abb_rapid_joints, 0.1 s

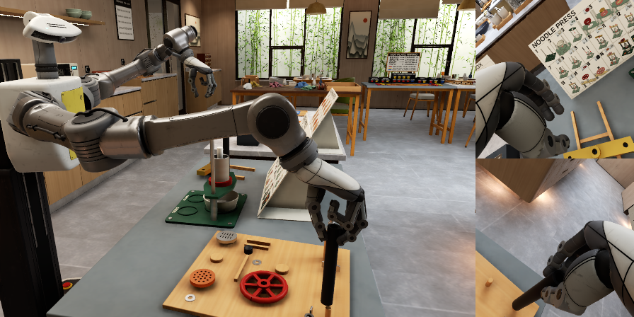R joints 64 69 -42 47 75 -64 4, 744 -703 189, 0 0 -100, 97 -25 0, 12, tips 16 37 134, 26 64 135, 6 65 135, -12 47 60. L joints 87 77 -52 110 -90 79 -143, 552 201 335, 0 0 -100, -95 32 0, 28, tips 15 -29 134, 25 -73 135, 7 -73 135, -11 -43 71. Torso joints 598. Base. Camera 511 -1221 492, 12 95 -29, 99 -13 -1
T_ROB_R: MoveAbsJ [63.8,69.1,-42.2,47.4,74.7,-63.9,4.4], vmax, fine, tool0;
T_ROB_R: g_MoveTo 11.6;
T_ROB_R: Set_thumb [16.3,36.7,133.9];
T_ROB_R: Set_index [26.4,64.4,135.3];
T_ROB_R: Set_middle [6.0,64.6,135.0];
T_ROB_R: Set_ring [-11.6,46.9,60.2];
T_ROB_L: MoveAbsJ [86.8,77.2,-52.4,110.0,-90.4,79.2,-142.8], vmax, fine, tool0;
T_ROB_L: g_MoveTo 28.1;
T_ROB_L: Set_thumb [15.0,-28.6,133.9];
T_ROB_L: Set_index [25.4,-72.7,135.1];
T_ROB_L: Set_middle [6.9,-73.0,135.3];
T_ROB_L: Set_ring [-10.5,-43.4,71.1];
Set_torso [598.1];
Set_base [0.0,0.0,0.0];

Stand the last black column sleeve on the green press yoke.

T_ROB_R: MoveAbsJ [60.8,73.4,-40.7,59.9,73.4,-66.7,12.9], vmax, fine, tool0;
T_ROB_R: g_MoveTo 0.0;
T_ROB_R: Set_thumb [16.3,53.7,128.0];
T_ROB_R: Set_index [24.4,54.6,131.8];
T_ROB_R: Set_middle [5.9,55.8,131.1];
T_ROB_R: Set_ring [-11.6,47.0,60.2];
T_ROB_L: MoveAbsJ [86.5,77.3,-52.5,110.2,-90.5,78.9,-142.6], vmax, fine, tool0;
T_ROB_L: Set_thumb [15.0,-28.0,133.9];
T_ROB_L: Set_index [25.1,-72.6,135.6];
T_ROB_L: Set_middle [6.9,-73.6,135.0];
T_ROB_L: Set_ring [-10.5,-43.5,70.8];
Set_torso [599.3];
Set_base [-0.2,0.0,0.0];
